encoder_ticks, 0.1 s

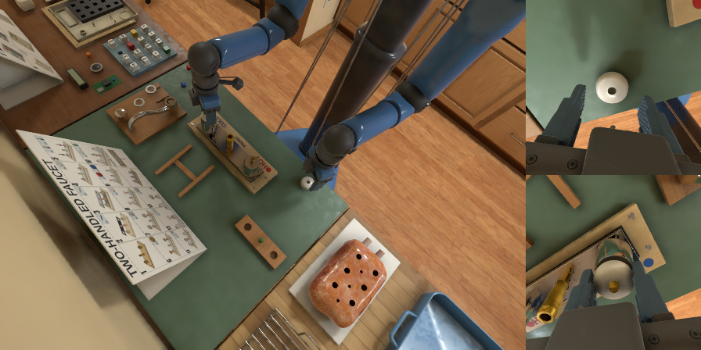R joints -5 11 95 0 -107 26, 500 -181 978, 0 0 -100, -36 -93 0, 43. L joints -8 -7 110 0 -102 -22, 386 173 939, 0 0 -100, -50 -87 0, 63. Torso joints 830. Base. Camera 806 243 1702, -37 -21 -91, -71 69 13
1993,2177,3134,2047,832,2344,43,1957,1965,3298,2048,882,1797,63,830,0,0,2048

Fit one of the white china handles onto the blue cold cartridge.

1993,2176,3132,2047,835,2344,32,1957,1964,3298,2048,882,1797,63,830,0,0,2048
